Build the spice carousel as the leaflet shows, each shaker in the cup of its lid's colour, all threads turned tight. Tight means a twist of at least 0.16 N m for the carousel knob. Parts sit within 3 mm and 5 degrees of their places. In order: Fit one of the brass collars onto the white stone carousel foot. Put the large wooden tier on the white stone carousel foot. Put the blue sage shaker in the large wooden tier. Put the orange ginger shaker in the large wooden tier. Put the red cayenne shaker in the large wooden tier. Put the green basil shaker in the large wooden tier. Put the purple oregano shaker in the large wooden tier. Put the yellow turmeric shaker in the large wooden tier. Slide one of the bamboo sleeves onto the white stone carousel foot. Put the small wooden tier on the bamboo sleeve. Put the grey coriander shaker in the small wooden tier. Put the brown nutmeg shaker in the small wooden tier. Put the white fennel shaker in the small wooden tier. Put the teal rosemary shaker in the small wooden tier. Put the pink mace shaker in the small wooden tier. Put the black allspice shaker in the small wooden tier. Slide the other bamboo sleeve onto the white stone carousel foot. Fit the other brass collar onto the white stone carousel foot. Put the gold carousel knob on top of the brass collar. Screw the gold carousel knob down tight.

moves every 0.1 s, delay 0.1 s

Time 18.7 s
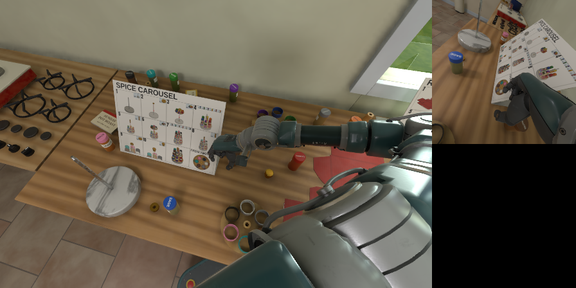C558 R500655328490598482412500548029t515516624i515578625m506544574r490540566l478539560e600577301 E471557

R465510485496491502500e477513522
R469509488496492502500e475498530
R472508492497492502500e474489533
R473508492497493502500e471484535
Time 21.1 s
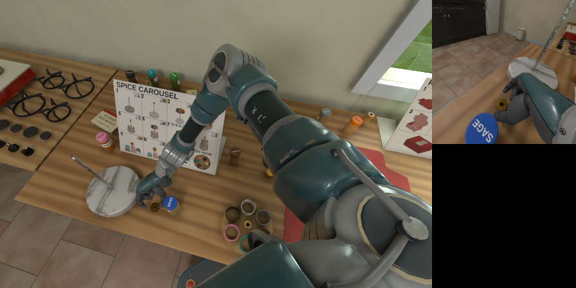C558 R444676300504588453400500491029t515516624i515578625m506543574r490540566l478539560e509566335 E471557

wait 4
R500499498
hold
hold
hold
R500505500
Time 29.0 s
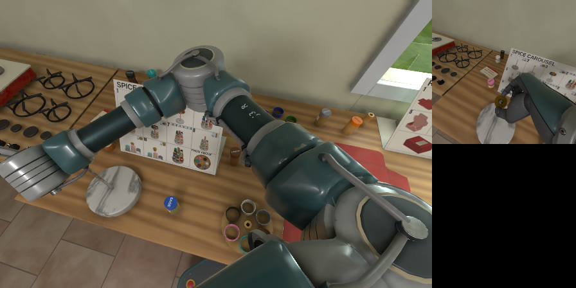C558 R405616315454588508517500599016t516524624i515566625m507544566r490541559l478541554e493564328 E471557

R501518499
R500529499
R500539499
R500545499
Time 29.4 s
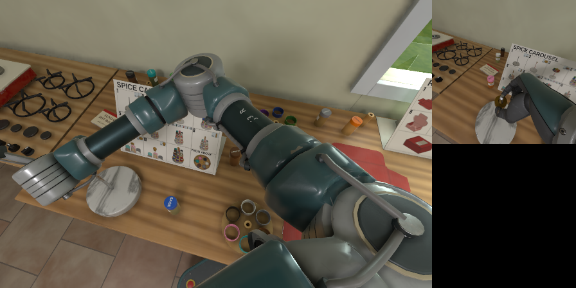C558 R405624315454588508517500599016t516524624i515566625m507544566r490541560l478540554e493568327 E471557

R500547499
R500548499
R500547499t501505499
R500547499t502507499i501494499l501500499
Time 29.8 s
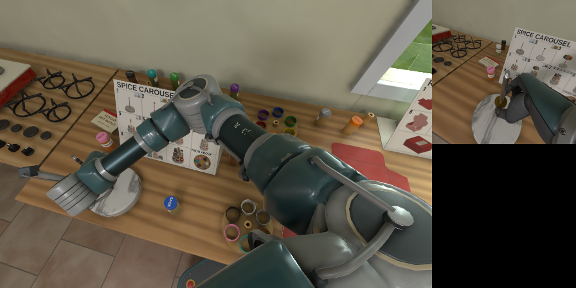C558 R405644315454588508517500599016t516524624i515566625m507544566r490541560l478540554e492578324 E471557

R500547499t502508498i501493498m500500499r500501499l501501499e500529486
R501544499t501507499i500494499r500501498e503532484
R501539499t501505499i500495499e504531484
R500528499500500500500t500506499e503521487
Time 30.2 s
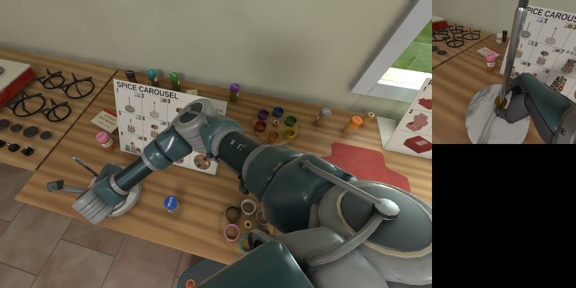C558 R405664315454588508517500599016t517524624i515566625m507544566r490542559l479541553e492590318 E471557

R500517499t500505499m500500501r500500501
R500510499t500506499
R501508499
R500504499
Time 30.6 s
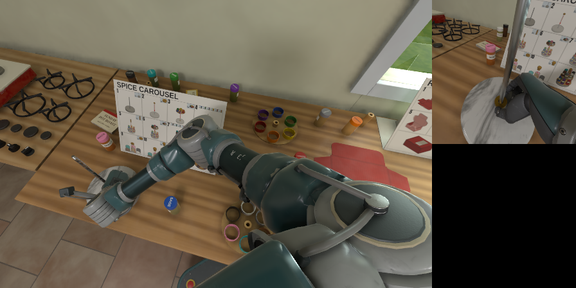C558 R405673315454588508517500599016t516524624i515566625m507544566r490542559l479541553e492596314 E471557

R500504499t500507499i501494499
Rt500508498i501493498r499500499
Rt500509498i501492498m500501498r499500498l500500499
Rt500508499i501494499
R500504499t500503500i500498500m500499500r501500500
Rt500499500i500501500m500499501r501500501l500500501
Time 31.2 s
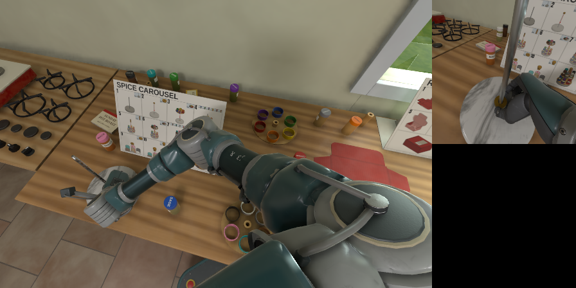C557 R405673315453588508517500599017t517523624i515565625m507544565r490542558l478541552e492597314 E471557

R500504499500501499500i500502500
Rt500497500i500503500m500500501r500500501
Rt500497500i500504500
R500503499t499493500i499509500m500500502r500500501l501500501
R500499499t498490501i499513501m500500504r500500502l501498503
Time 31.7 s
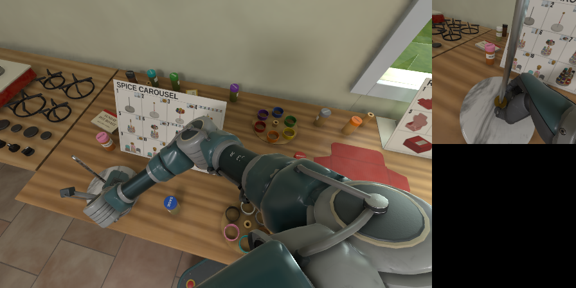C557 R405674315454588509518500598017t517523624i516566625m507544566r491542559l478541553e492597314 E471557

R500494499500500500500t497489501i499514501m500500506r499500502l500499504
R500491499t497491500i499511500m499500505r499500502l500499504
R502490499t499504500i500498500m499500504r500498505l500499504
R511487498t500509500i500494500l500499502e506489512
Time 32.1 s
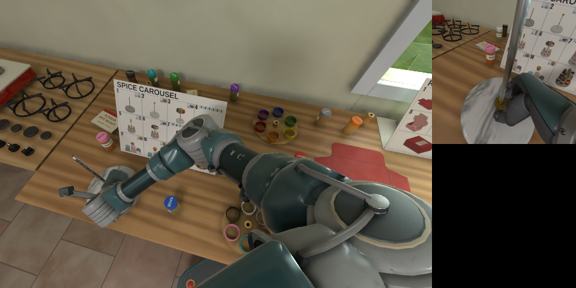C558 R405672315454588508518500598035t515512625i515580625m507543572r490542561l478540557e492596314 E471557

R523481500500499500500t500504500i500498500r500499503e514482521
R532474508500496500500t500504500i500496500
R537471516500493500500t500503499i500496499
R538469522500491499500t500501500i500498500
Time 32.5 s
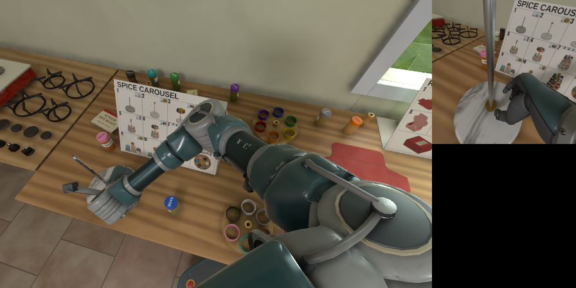C558 R414664316454588507515500599027t515518625i515577625m506543574r490540566l478539559e499589323 E471557

R537469525500491499500t500502500i500498500
R535468526500490499500t501505499i501494499m500500499r500500499l501500499
R534468525500490499500t500501500i500499500m500500501r500500501l501500500
R534467526500490500500t500499500m500500501r500500501
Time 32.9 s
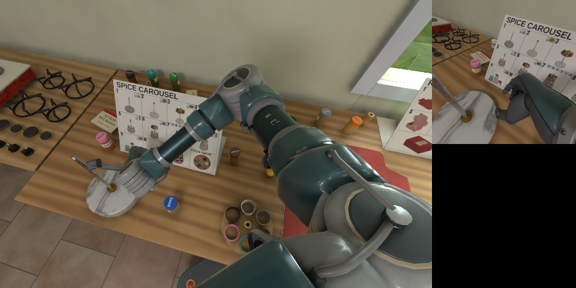C558 R429651326454589501502500600021t515522624i515572625m506543574r490540566l478539559e518576335 E471557

R534467526500490500500
R534467526500490499500
R533468527500491499500
R533468527500491499500
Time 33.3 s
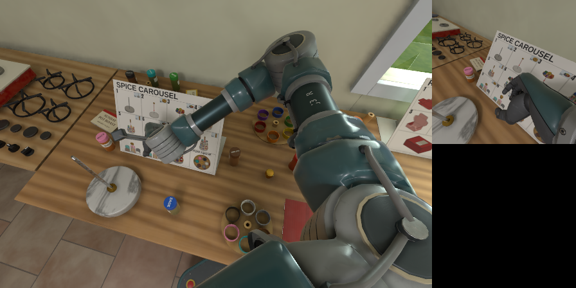C558 R444637338455589494488500599022t515521624i515573625m506543574r490540566l479539559e540561339 E471557

R534468527500490499500
R534467526501490500500
R533467526501490500500
R533467526500490499500
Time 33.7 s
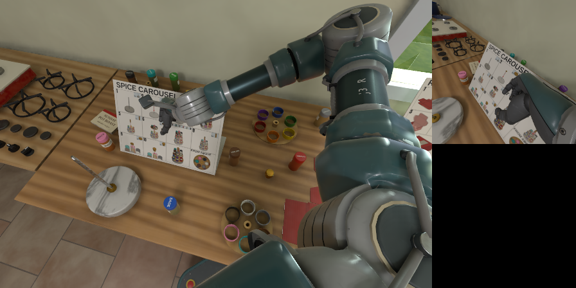C558 R458624350456589488474500597022t515521624i515573625m506543574r490540566l479539559e562549335 E471557

R532466526500491499500e536480480
R531465526501491499500e535488479
R530465524501491499500e528492481
R526469519500492499500
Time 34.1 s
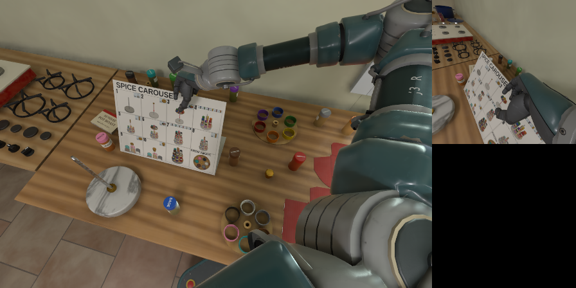C558 R472610361459590483461500592022t515521624i515573625m506543574r490540566l479539559e578541327 E471557

R519475513500494500500
R512484508500496500500
R506490504500497499500
R502495501
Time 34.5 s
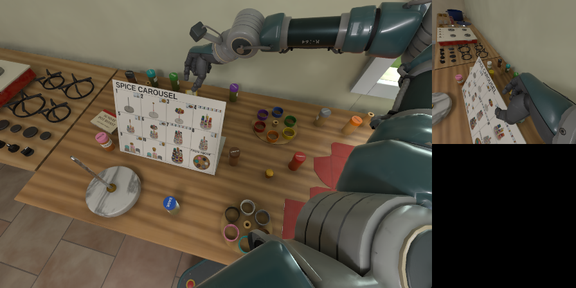C558 R480599368461590479453500588022t515521624i515573625m506543574r490540566l479539559e585539321 E471557

hold
hold
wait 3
R500500497
hold
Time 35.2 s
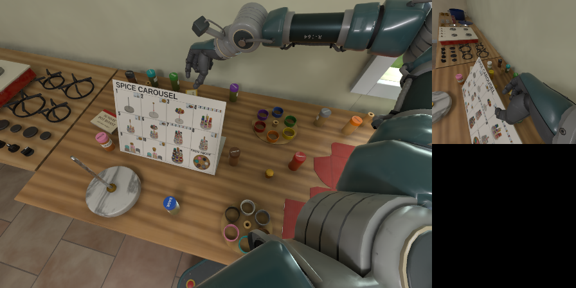C558 R481598369462590479452500587022t515521624i515573625m506543574r490540566l479539559e585538321 E471557

hold
hold
R506500502500503500500
R514502506500505500500
R525512511501508500500
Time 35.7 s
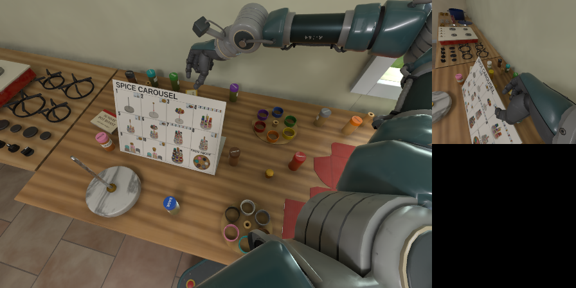C558 R482598369461590479453500588022t515521624i515573625m506543574r490540566l479539559e586539321 E471557

R534522515501511500500
R539527518500513500500
R540528519500514500500
R541528517500514500500
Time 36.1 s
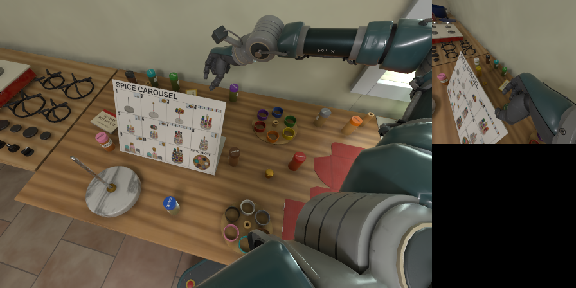C558 R495606376459590485466500594022t515521624i515573625m506543574r490540566l479539559e592544316 E471557

R542529514500515500500
R541530511500515500500
R540533508500515500500
R539535506500515500500
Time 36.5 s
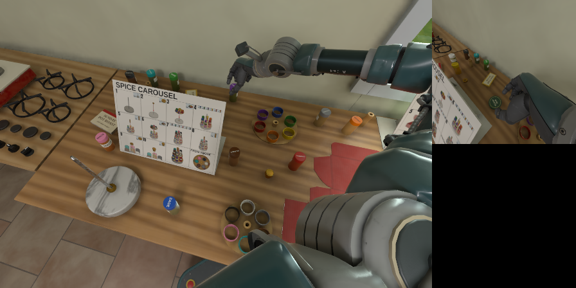C558 R513618383456590494487500599022t515521624i515573625m506543574r490540566l479539559e597549310 E471557

R539536504500515499500
R539535504501515499500
R539535503501515500500
R538536503500515500500
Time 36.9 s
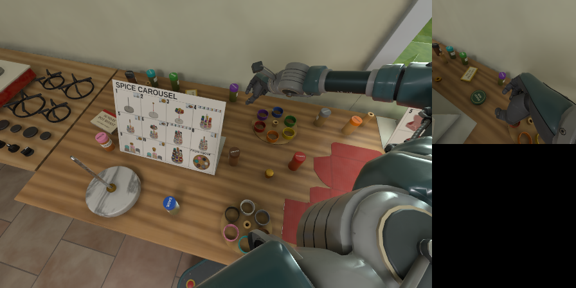C558 R530634387456590504509500600022t515521624i515573625m506543574r490540566l479539559e600553307 E471557

R536535503500515500500
R527527502500511500500
R519518501500508500500
R515513501500506500500
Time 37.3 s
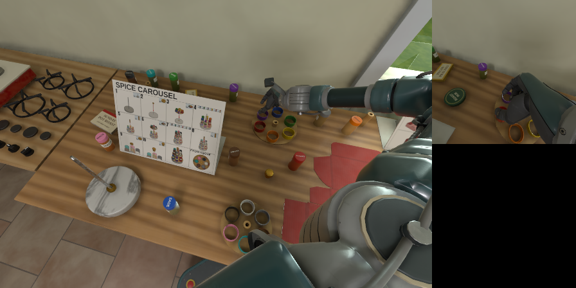C558 R545648389458590512529500596022t515521624i515573625m506543574r490540566l479539559e600555307 E471557

R514513501501506499500e498507500
R514513501501506499500e499511499
R513513500500506500500e501513496
R512511500500505500500e502514494
